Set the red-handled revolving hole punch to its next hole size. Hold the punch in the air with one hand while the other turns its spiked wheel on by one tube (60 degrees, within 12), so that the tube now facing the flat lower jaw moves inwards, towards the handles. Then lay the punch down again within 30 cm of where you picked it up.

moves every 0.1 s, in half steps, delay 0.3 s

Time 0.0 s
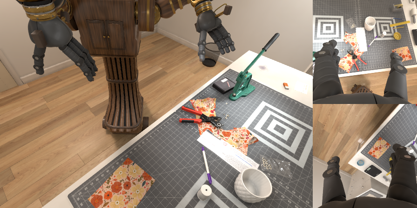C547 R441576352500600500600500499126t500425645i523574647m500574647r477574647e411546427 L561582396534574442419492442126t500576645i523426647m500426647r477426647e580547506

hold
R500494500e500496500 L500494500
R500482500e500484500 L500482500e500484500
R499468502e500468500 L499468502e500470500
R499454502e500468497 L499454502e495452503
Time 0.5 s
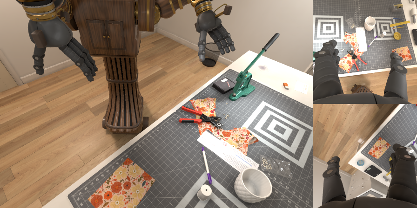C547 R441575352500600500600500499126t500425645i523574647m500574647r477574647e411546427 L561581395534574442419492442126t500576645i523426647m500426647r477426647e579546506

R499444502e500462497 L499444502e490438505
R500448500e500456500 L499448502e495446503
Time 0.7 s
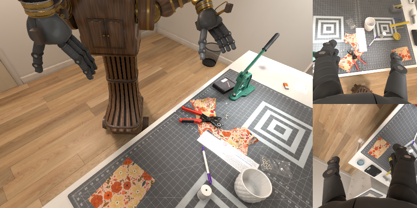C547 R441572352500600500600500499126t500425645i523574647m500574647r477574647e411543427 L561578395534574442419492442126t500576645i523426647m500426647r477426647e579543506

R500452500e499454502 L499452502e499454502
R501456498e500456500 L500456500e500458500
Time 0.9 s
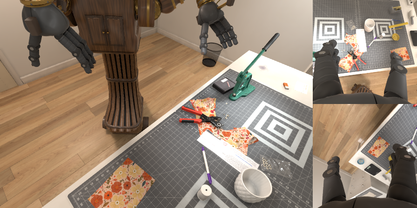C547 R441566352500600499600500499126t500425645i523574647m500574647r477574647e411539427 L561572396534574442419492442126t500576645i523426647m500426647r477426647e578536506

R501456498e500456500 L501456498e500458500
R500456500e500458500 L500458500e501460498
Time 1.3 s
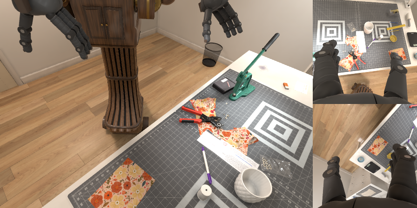C547 R441556352500600499600500499126t500425645i523574647m500574647r477574647e411529427 L561562395534574442419492442126t500576645i523426647m500426647r477426647e578526506

Re499480504
hold
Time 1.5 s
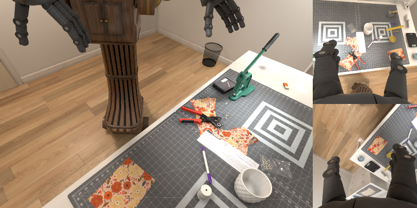C547 R441551352500600500600500499126t500425645i523574647m500574647r477574647e411524427 L561558396534574442419492442126t500576645i523426647m500426647r477426647e579522506

hold
hold
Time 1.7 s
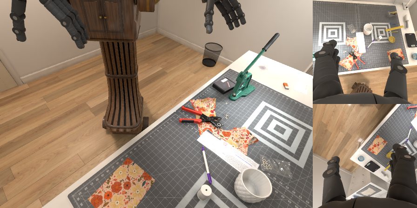C547 R441551352500600500600500499126t500425645i523574647m500574647r477574647e411521427 L561557396534574442419492442126t500576645i523426647m500426647r477426647e580522505

hold
L500506497501498508500t500492500i500508500m500508500r500508500
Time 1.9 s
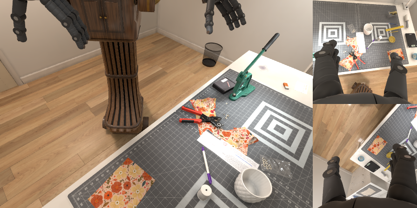C547 R441551352500600500600500499126t500425645i523574647m500574647r477574647e411522427 L561557395534574442419492442126t500576645i523426647m500426647r477426647e580522506

L498516490500494518500t500488500i500512500m500512500r500512500
L497532479500490534500t500489500i500511500m500511500r500511500
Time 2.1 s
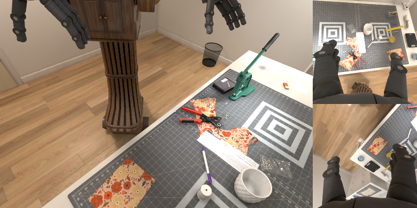C547 R441551352500600500600500499126t500425645i523574647m500574647r477574647e411521427 L561557396534574442419492442126t500576645i523426647m500426647r477426647e580522506

L495544472501486548500t500491499i500511499m500511499r500511499
L494558464503482558500t500493500i500511500m500511500r500511500
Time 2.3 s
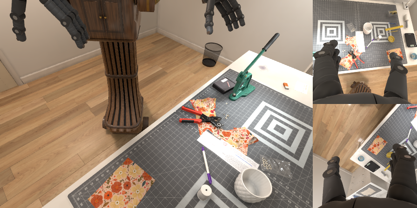C547 R441550352500600500600500499126t500425645i523574647m500574647r477574647e411521427 L561559395530576443421487440118t500569646i523434647m500434647r477434647e580523505

L491566458505482565500t500494500i500511500m500511500r500511500
L490570457504480569500t500493500i500512500m500512500r500512500
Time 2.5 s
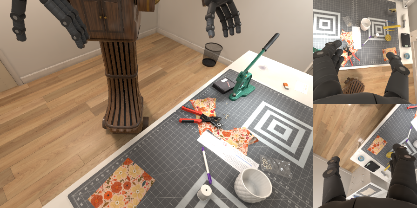C547 R441550352500600500600500499126t500425645i523574647m500574647r477574647e411522427 L560564392519581445428473436106t500563645i523440647m500440647r477440647e582527502

L491572455502480568500t500493500i500512500m500512500r500512500
L491576455501480567500t500492499i500512500m500512500r500512500
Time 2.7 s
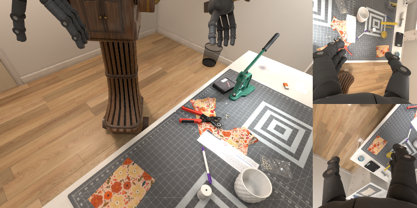C547 R441550352500600500600500499126t500425645i523574647m500574647r477574647e411522427 L559571387502585447441458431095t500560645i523447647m500447647r477447647e584532499

L491576455499478565500t500491499i500512500m500512500r500512500
L491578458498476564500t500490500i500512500m500512500r500512500e509576484
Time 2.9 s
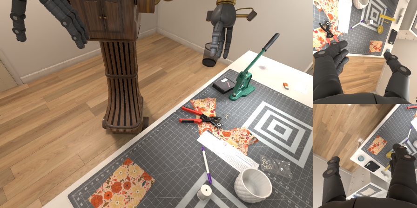C547 R441550352500600500600500499126t500425645i523574647m500574647r477574647e411522427 L557579382484584448460446426084t500556646i523454647m500454647r477454647e586541495

Re500498500 L493580459496474563500t500490500i500512500m500512500r500512500e505560491
L494576464494472559500t500489500i500505500m500505500r500505500e502540494
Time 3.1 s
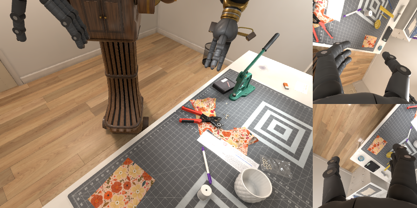C547 R441550352500600500600500499126t500425645i523574647m500574647r477574647e411522427 L556588377468578446481439423073t500552645i523461647m500461647r477461647e588550493

L499570470493470554500t500490500i500505500m500505500r500505500e500524494
L500566476493466552500t500488500e500532503
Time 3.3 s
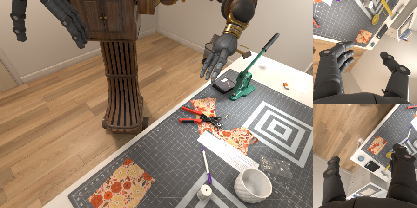C547 R441551352500600500600500499126t500425645i523574647m500574647r477574647e411522427 L554597372455568441504436423061t500546645i523468647m500468647r477468647e588557492

L500564482492462549500t500488500e500562513
L497558485492462546500t500495499i500504499m500504499r500504499e496582520
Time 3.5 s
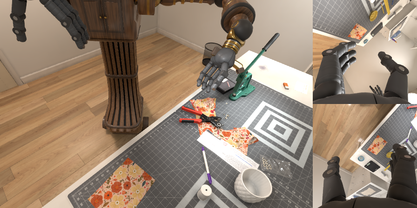C547 R441551352500600500600500499126t500425645i523574647m500574647r477574647e411521427 L554605369449556435526438426053t500540645i523471647m500471647r477471647e588560492

L498548490493460542500t500498500i500501500m500501500r500501500e495568522
L500542494496458539500t500496500i500502500m500502500r500502500e492560522
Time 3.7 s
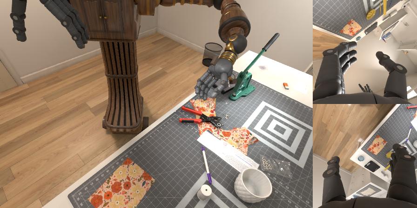C547 R441551352500600500600500499126t500425645i523574647m500574647r477574647e411521427 L554612366450545426548443433044t500534645i523473647m500473647r477473647e588566493

L496536499497454540500t500499500i500499500m500499500r500499500e490556523
L495532503502450544500t500497500
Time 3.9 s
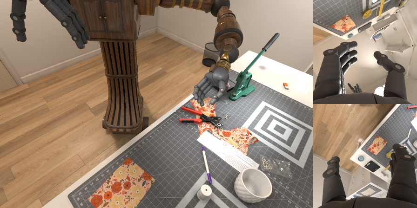C547 R441551352500600500600500499126t500425645i523574647m500574647r477574647e411521427 L554617365455535418566451443040t500532645i523474646m500474646r477474646e588574495

L498532509509446545500
L500526513513444546500
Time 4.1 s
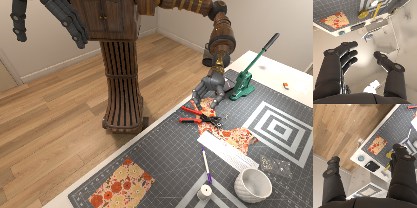C547 R441550352500600500600500499126t500425645i523574647m500574647r477574647e411521427 L554621364465528410582462457038t500530645i523474647m500474647r477474647e586581498

L499526520518444547500
L500526524522444548500
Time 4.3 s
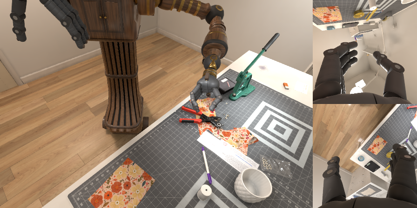C547 R441550352500600500600500499126t500425645i523574647m500574647r477574647e411521427 L555625365480526405594478474039t500530645i523473646m500473646r477473646e585586501

L501528527526446549500
L504530530529450549500
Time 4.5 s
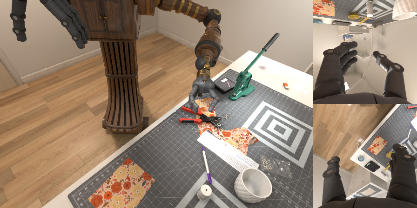C547 R441550352500600500600500499126t500425645i523574647m500574647r477574647e411521427 L555628367495530405600497494038t500529645i523473646m500473646r477473646e583592502

L507532535532450546500
L510534535533450544500
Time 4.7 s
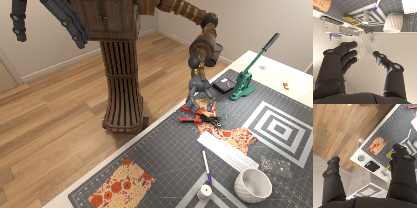C547 R441550352500600500600500499126t500425645i523574647m500574647r477574647e411521427 L555631370508539408598516515038t500529645i523473646m500473646r477473646e581597503

L511536536535450546500
L514538539535448546500
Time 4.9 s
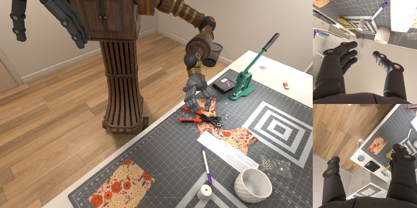C547 R441550352500600500600500499126t500425645i523574647m500574647r477574647e411521427 L556635374516552416589530536038t500529645i523473646m500473646r477473646e579601502

L514540539534448543500
L516542540536448541500
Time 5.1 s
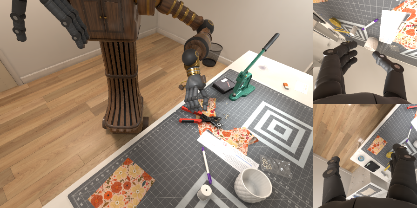C547 R441550352500600500600500499126t500425645i523574647m500574647r477574647e411521427 L557640378521566427574538556038t500529645i523473646m500473646r477473646e577605500

L516546540537448540500
L517548538537448537500
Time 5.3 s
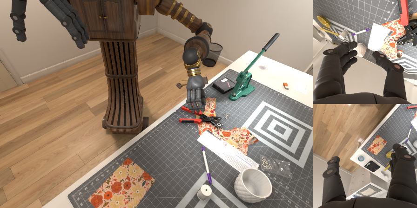C547 R441550352500600500600500499126t500425645i523574647m500574647r477574647e411521427 L559645383522578441554541574038t500529645i523473646m500473646r477473646e575608497

L515548534532454530500
L512546529524464524500
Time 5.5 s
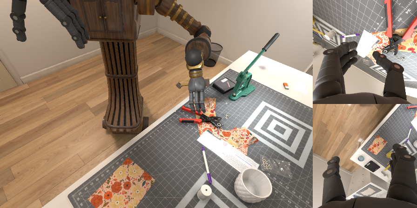C547 R441550352500600500600500499126t500425645i523574647m500574647r477574647e411521427 L560650387519588457532536588038t500529645i523473646m500473646r477473646e573611494

L509538521517476514500
L506526511509488508500
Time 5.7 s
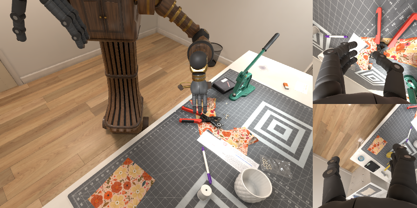C547 R441550352500600500600500499126t500425645i523574647m500574647r477574647e411521427 L562656392514595472511527596038t500529645i523473646m500473646r477473646e571614491

L503518505505494504500
L502510504
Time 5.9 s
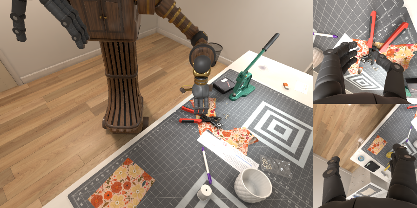C547 R441550352500600500600500499126t500425645i523574647m500574647r477574647e411521427 L563660394511597479500521598038t500529645i523473646m500473646r477473646e569616490

L502506501
hold
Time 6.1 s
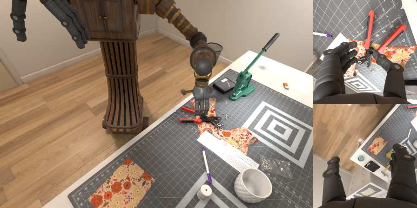C547 R441550352500600500600500499126t500425645i523574647m500574647r477574647e411521427 L563662395509598482497519598038t500529645i523473646m500473646r477473646e568617490

hold
hold
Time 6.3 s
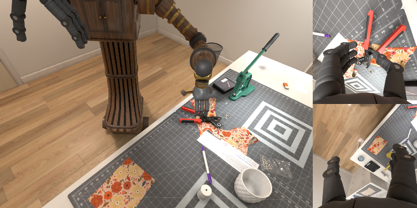C547 R441550352500600500600500499126t500425645i523574647m500574647r477574647e411521427 L563663395509598482497519598038t500529645i523473646m500473646r477473646e568617490

hold
L500508500502500501500
L503522497506500502500
L505536494513500509500
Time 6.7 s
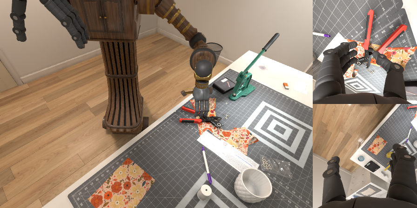C547 R441550352500600500600500499126t500425645i523574647m500574647r477574647e411521427 L563663395509598482497519598038t500529645i523473646m500473646r477473646e568617490

L505548491519500514500t500496500i500504500m500504500r500504500
L502554494515500513500t500493499i500503500m500503500r500503500
